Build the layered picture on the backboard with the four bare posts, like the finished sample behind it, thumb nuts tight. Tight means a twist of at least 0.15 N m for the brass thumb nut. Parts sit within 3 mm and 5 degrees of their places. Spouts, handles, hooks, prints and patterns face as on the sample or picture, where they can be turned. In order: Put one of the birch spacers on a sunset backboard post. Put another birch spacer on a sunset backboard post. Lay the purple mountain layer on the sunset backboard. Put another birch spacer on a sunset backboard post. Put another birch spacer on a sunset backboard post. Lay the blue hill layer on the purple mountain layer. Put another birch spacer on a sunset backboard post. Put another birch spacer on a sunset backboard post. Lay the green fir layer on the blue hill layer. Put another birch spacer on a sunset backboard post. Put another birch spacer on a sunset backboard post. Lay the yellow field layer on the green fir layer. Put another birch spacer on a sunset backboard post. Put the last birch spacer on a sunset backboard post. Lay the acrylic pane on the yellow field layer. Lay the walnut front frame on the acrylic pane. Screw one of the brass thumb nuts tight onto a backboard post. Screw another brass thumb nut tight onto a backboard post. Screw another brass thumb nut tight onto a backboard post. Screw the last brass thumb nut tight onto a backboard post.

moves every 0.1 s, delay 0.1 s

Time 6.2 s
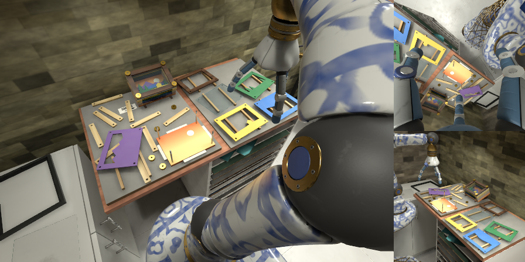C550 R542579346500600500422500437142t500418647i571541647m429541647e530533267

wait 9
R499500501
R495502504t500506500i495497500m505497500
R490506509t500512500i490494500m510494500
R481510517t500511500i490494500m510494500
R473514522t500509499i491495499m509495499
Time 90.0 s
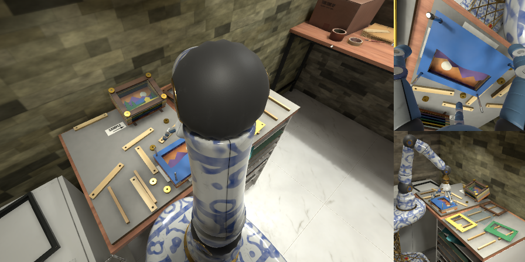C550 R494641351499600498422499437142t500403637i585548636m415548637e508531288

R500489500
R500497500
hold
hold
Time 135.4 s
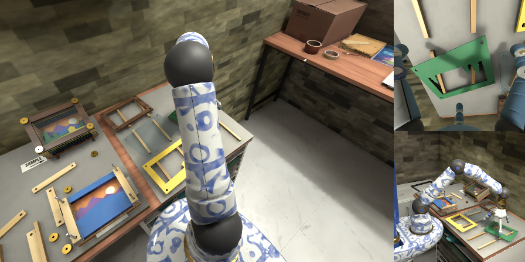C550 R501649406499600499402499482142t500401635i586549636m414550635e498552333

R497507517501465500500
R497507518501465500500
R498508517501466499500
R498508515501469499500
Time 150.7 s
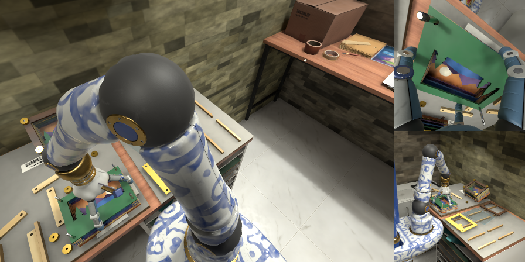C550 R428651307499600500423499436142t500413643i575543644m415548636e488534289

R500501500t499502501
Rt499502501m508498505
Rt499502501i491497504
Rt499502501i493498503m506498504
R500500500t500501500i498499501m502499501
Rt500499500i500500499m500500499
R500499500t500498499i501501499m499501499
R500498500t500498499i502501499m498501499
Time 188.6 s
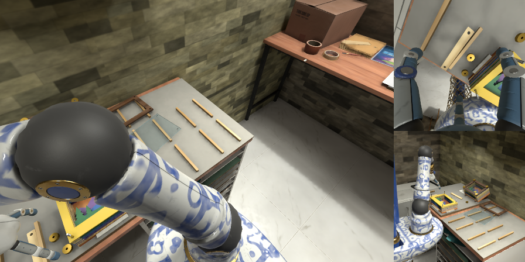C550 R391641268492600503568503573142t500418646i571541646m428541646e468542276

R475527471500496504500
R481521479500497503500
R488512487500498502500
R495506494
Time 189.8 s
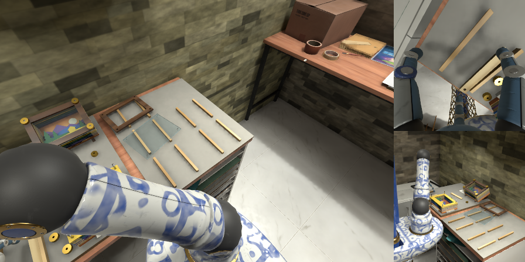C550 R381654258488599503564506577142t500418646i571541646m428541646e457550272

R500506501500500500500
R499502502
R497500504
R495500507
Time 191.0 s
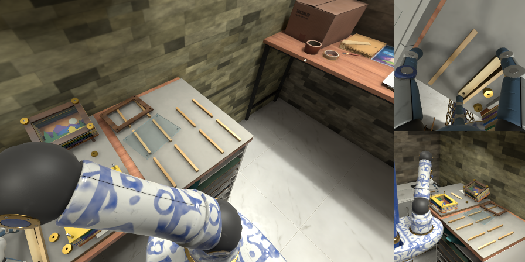C550 R374656267488599503564506577142t500418646i571541646m428541646e453554275

R493500509
R493500509
R493500509
R493500509
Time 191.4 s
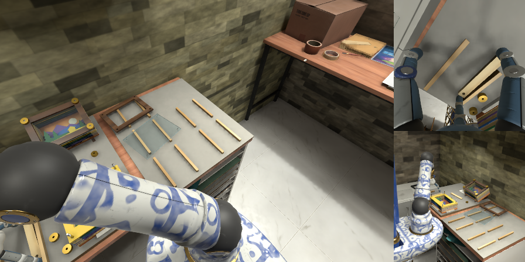C550 R371656271488599503564506576142t500418646i571541646m428541646e451556277

R493499508
R494499507
R497500505
R499498502
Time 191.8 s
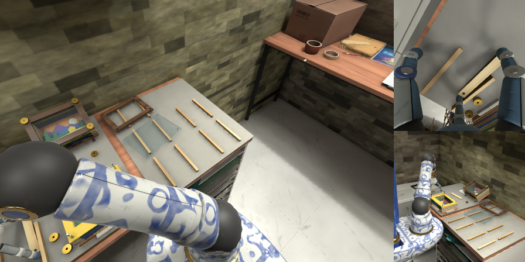C550 R369656273488599503564506576142t500418646i571541646m428541646e449557278

R500495499
R501490498
R501487499
R501488500
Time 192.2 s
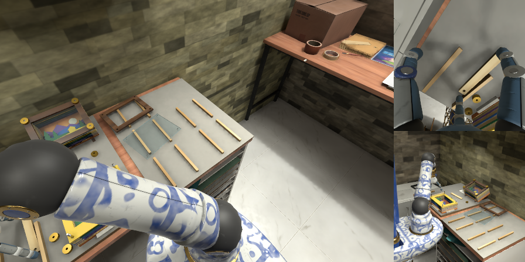C550 R369652273488599503564506577142t500418646i571541646m428541646e451556278

R501491500
R500495500
hold
hold
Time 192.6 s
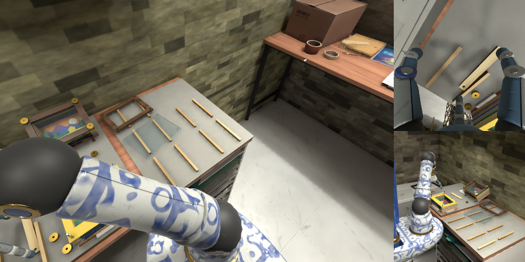C550 R369649273488599503564506577142t500418646i571541646m428541646e451555278

R500497501500497500500t500503500i497498500m503498500
R501494501501493500500t500508500i492495500m508495500
R501491502502487499500t500511500i489494500m511494500
R500490503502482498500t500510500i490494500m510494500
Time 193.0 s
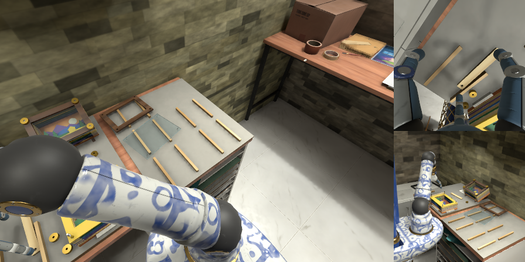C550 R369647274488599503555504583131t500426646i563537647m436537647e452554279

R500493504502480498500t500508500i490494500m510494500
R500496504502478499500t500507500i490494500m510494500
R500498504502478499500t500505500i490494500m510494500
R500500504502479499500t500506500i490494500m510494500
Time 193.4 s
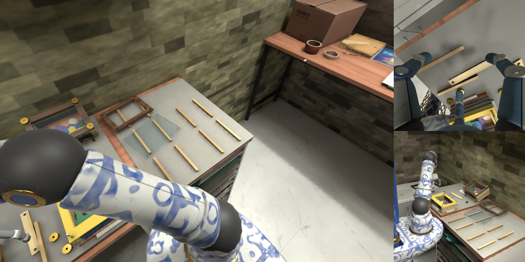C550 R369645275490599502525500597106t500436647i552530647m448530647e452554282

R500501504502479499500t500507500i490494500m511494500
R500501504502478498500t500508500i490494500m511494500
R501501504502478498500t500509500i489494496m511494497
R501501504502478499500t500509500i489494492m510494492
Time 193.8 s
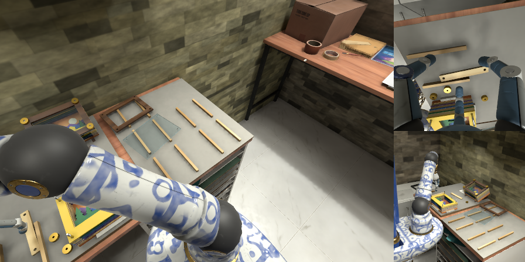C550 R369646277492600502491497600082t500445647i540523646m461523646e451555284

R500500504502478499500t500509500i489494488m510494488
R500500505502479499500t500509500i490494490m510494489e498503510
R500500504501478499500t500511494i491495493m509495493
R501501504501478498500t500512490i497498497m504498497
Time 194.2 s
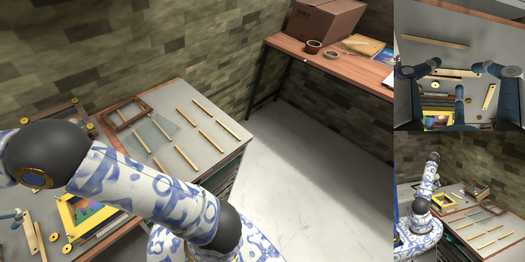C550 R369646279492600502458495591054t500456646i526515634m473515634e451556288

R500501504502479498500t500512487i498499499m503498499
R500501504502478499500t500512491i499499500m502499500
R501500504501478499500t500507498i498499499m502499499
R501500505501478499500t500498504i495497498m505497498
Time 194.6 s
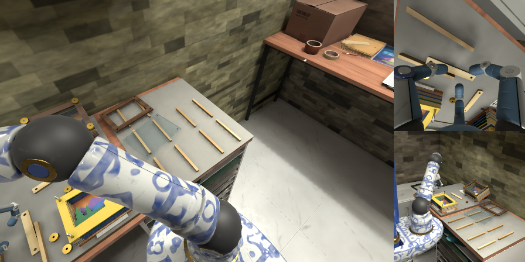C550 R370646281494600502430494572040t500471634i524514633m476514633e450558291

R500501504501478499500t500495502i499500500m501500500
R500501504501478499500t500500497
R500500504501478499500t500504496m498501501
R500500504501478499500
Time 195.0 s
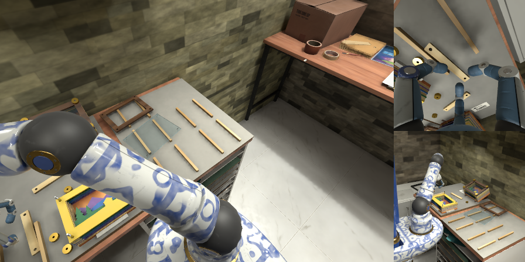C550 R370647282495600502410495543039t500470633i523513632m478513632e449559294

R500501504501479499500t500503499
R500501504501478498500
R501501504501478498500
R501501504501478499500t500501500
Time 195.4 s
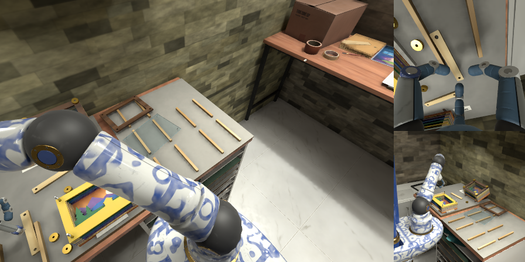C550 R370647284497600502401497511038t500472633i523513633m477513632e449561297

R501502504500478499500
R500503504500478499500
R500504504500478499500
R500505503500478499500
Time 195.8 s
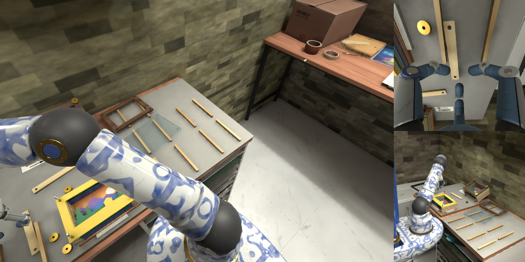C550 R370648286498600501403498476037t500473633i523513633m477513632e448563299

R500505504501479499500e498507509
R500506504501478499500
R500508504500479499500
R500510504500481499500
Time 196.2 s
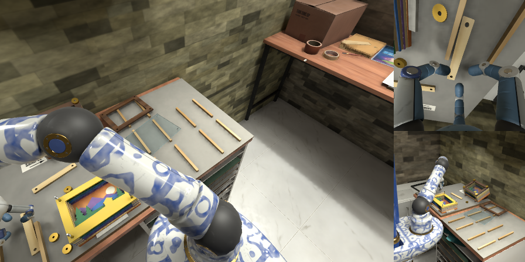C550 R370651288499600501416500446037t500473633i523513633m477513632e447566303

R501509502500486499500
R501507502500491500500
hold
R500501500
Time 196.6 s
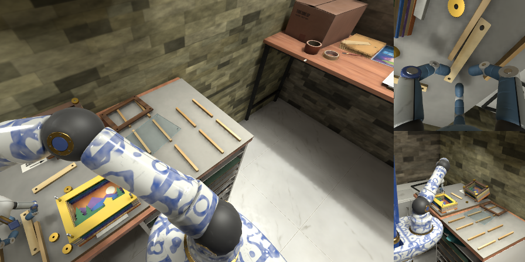C550 R370654288500600501425500433037t500473633i523513633m477513632e446567305

R500500500500500500500
R500500500
R500500500
R500503500
R500508500
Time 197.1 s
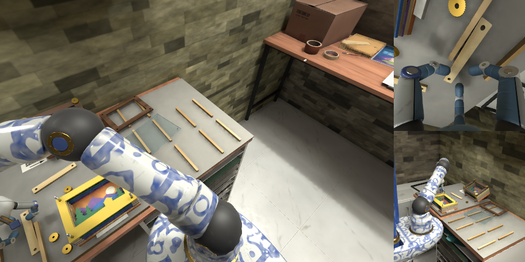C550 R370655288500600501425501433037t500473633i523513633m477513632e446568305

R500512500
R500514500499500499500
R500511500
R500506500500500500500
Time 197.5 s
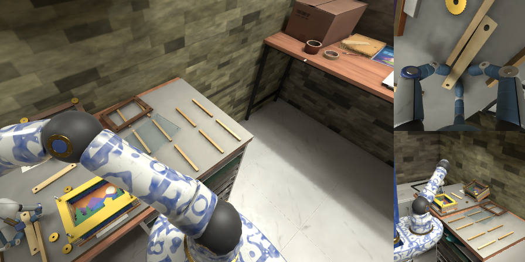C550 R370661288501600500425501433037t500473633i523513633m477513632e444570305

hold
R500500500
hold
Rt500505500i496497500m504498500
hold
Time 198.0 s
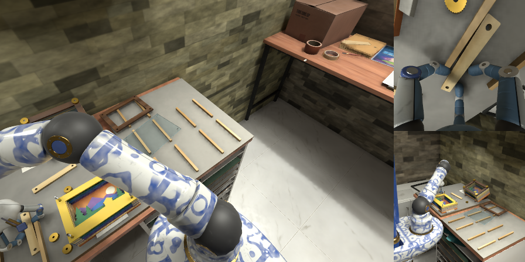C550 R370661288501600500425501433036t500474633i522513633m477513632e444570305

Ri496497500m504498500
Rt500503500i496498500m504497500
Rt500498500i495497500m504497500
Ri500500499m504497500
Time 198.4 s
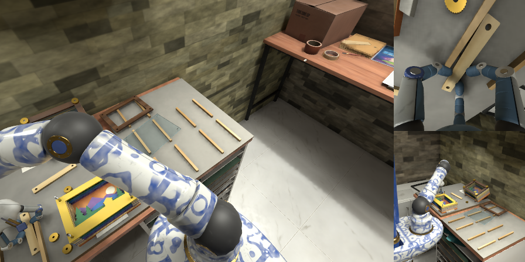C550 R370661288501600500425501433028t500477633i518511633m482511633e444570305

Ri501500499m505497499
Rm505497500
hold
Rt500503499i499499500m501499499
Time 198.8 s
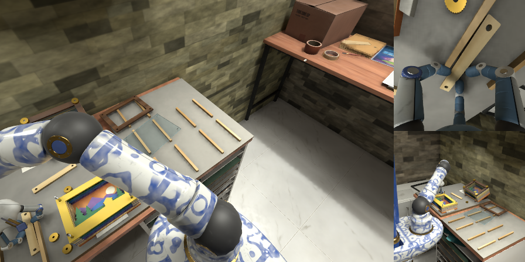C550 R370661288501600500425501433026t500475633i519511632m486509633e444570305

Rt500505498i496498498m502498497
hold
R500499500i497498499m503497498
R500497500m502496498
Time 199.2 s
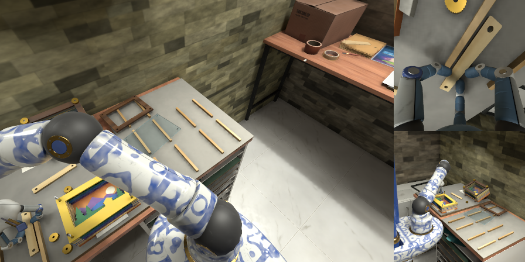C550 R370661288501600500425501433023t500476632i516510631m487509632e444570305

R500493500
R500488500
R500486500
R501488500
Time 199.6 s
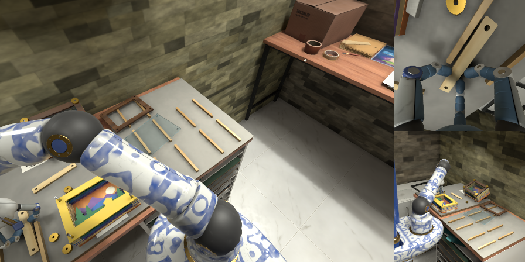C550 R370657288501600500425501433022t500476633i515510631m487509632e445569305

R500492500
hold
hold
R501500500
Rt500504498i501498500m501495499
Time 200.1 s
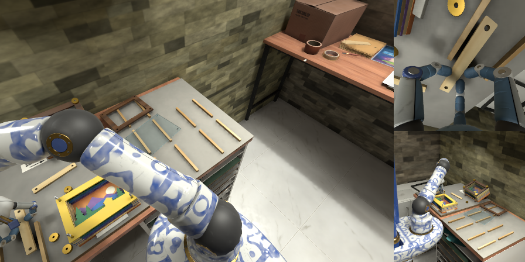C550 R370655288501600500425501433022t500476633i515510631m487509632e446568304

R503496501
R507490504
R514481508
R523471512499500499500
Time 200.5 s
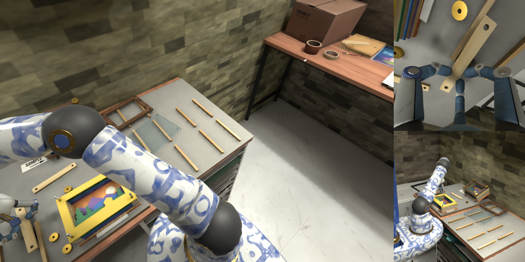C550 R373650290500600500425501433022t500476633i516509632m487509632e449564306

R530466515
R534465518500501498500
R538471519
R543481521499501498500e539475508
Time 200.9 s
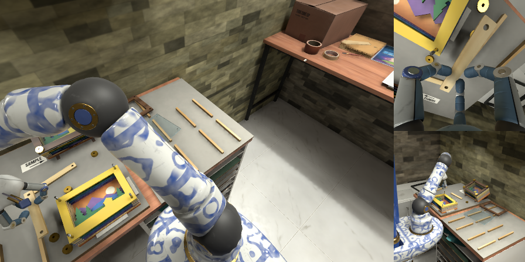C550 R388636298502600500425501434022t500476633i516509632m488509632e464551308

R547489524
R548495525499500497500
R548499524499500497500
R548501525499501497500
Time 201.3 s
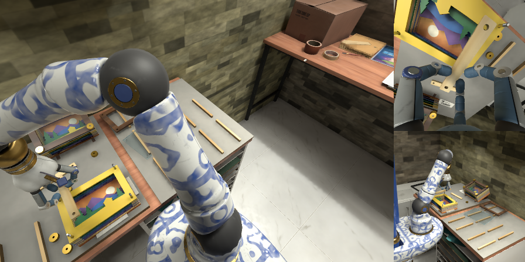C550 R409634308504600498424502435022t500476633i516509632m488509632e482541309

R549502525499501497500
R548502525
R543504523499500498500
R535506518
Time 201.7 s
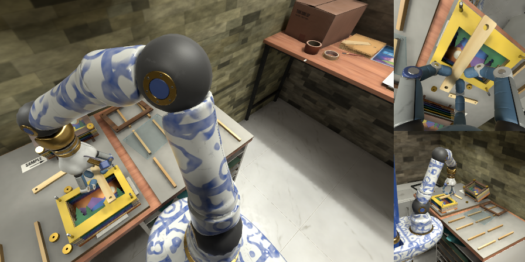C550 R429635319506600497424503435022t500476633i516509632m488509632e495535302

R524507512500500498500
R511505505
R503503502
R501501501
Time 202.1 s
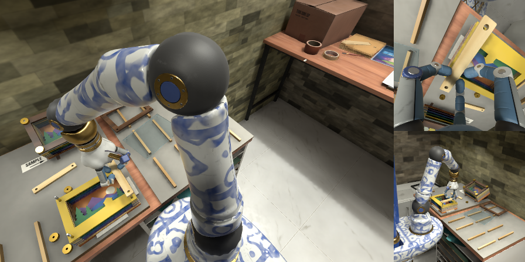C550 R436637322508600497424504435022t500476633i516509632m488509632e498534301

hold
hold
hold
R500500500500501500500
hold
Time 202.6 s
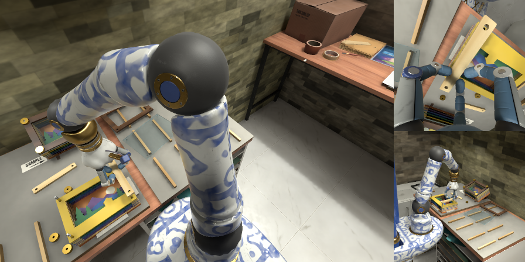C550 R436637322508600497423504436022t500476633i516509632m488509632e498534301

R499500500499501500500
R499501500
R500504500
R500506500
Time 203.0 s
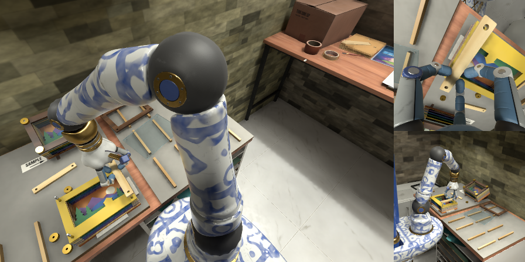C550 R436638322508600496423503437022t500476633i516509632m488509632e498535302

R500510500
R500513500
R500514500
R500513500
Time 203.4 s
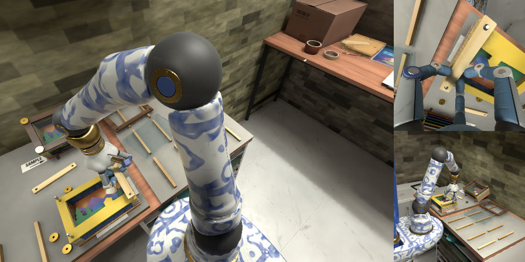C550 R436644322508600496423503436022t500476633i516509632m488509632e496536305

R500508500
R500504500
hold
hold
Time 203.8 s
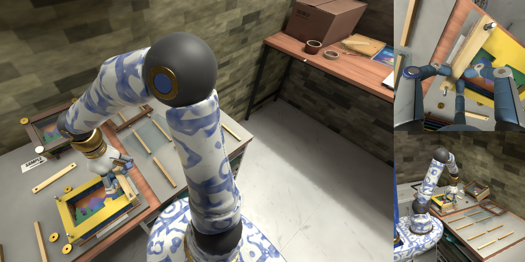C550 R436646322508600496423503437022t500476633i516509632m488509632e495537306

R500499500t500504498m500497499
Rt500501499i500499500m500499499
R500498500t500499500i501500500m499500500
R500498500t500498500i501501500m499501500
R500497500t500497500i502501500m498501500
R500494500t500495500i506504500m491505500
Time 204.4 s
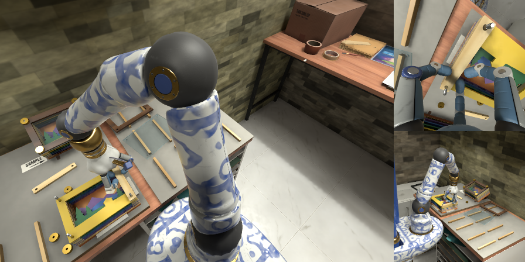C550 R436645322508600496423503437024t500475633i517510632m487509632e495536306

R500489500i507504501m490505501
R500486500t500499500
R501486500m495502500
R500489500
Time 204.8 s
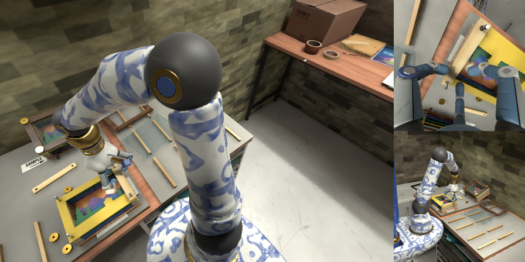C550 R436640322508600496423503437038t500471633i523513632m478514633e497535302

R500494500
hold
hold
R494497501500504500500t500501500m501499500
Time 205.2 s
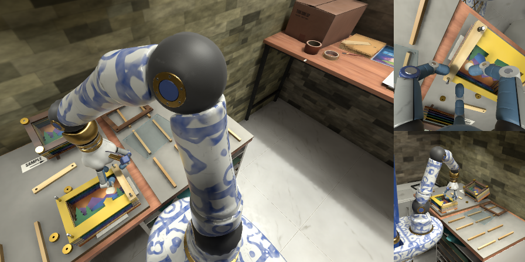C550 R436638322508600496423503437039t500472633i523514633m476514632e498535301

R486495502501509500500
R475495503502516500500
R465497505502523500500
R459502506502527500500
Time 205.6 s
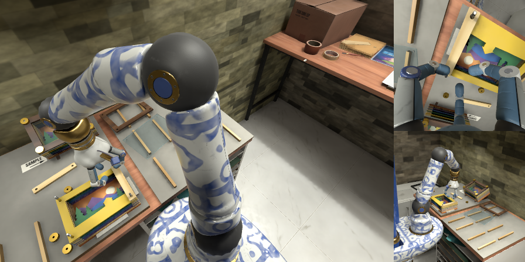C550 R427636323507600496412505452038t500473633i523514633m477514632e491538307

R455508506503530501500
R454512506503530502500
R454515506502529502500
R455516506502529502500
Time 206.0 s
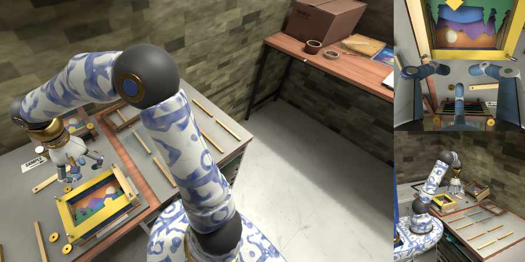C550 R407640326505600497400505495038t500473633i523514633m477514632e476547314

R455517506503530502500e465526507
R455517506503530502500
R455517506502529502500
R458516506501527502500
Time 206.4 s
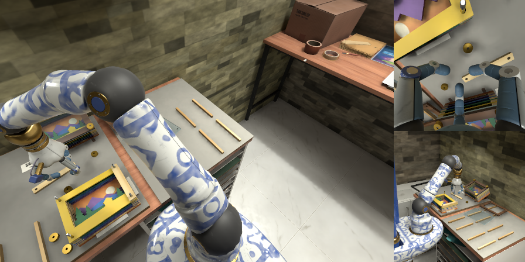C550 R387648328503600499409504540038t500473633i523514633m477514632e459560316

R463515505502524503500
R473512504502518503500
R483508502501511502500
R493504502
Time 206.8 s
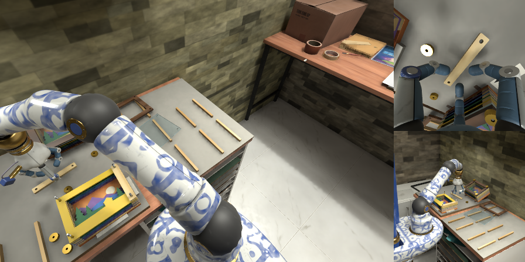C550 R373654330501600500426501567038t500473633i523514633m477514632e449570314

R498501501500501501500
hold
hold
R500503500
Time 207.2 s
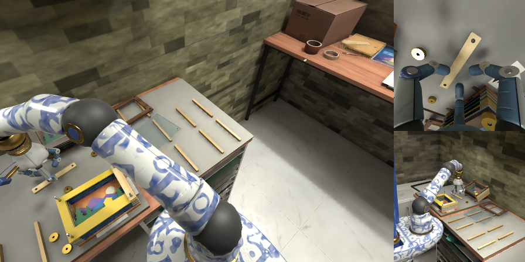C550 R372654330500600500427500569038t500473633i523514633m477514632e449570314

R500508500
R500512500
R501514500
R501511500
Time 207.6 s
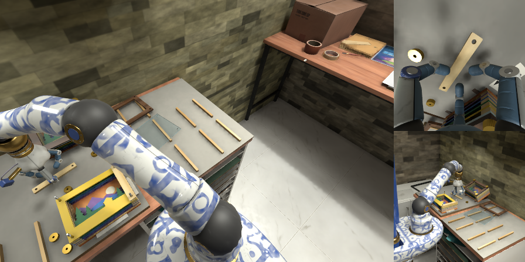C550 R372658330500600500427500569038t500473633i523514633m477514632e448572315

R500506500
R500503500
hold
hold
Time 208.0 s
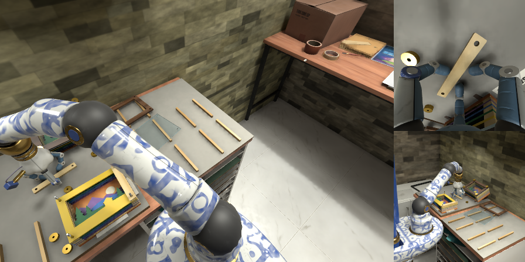C550 R372661330500600500427500569038t500473633i523514633m477514632e448572315

R500499500t500503500i498498500m502499500
Rt500505500i496497500m504497500
hold
Rt500504500i495498500m504497500
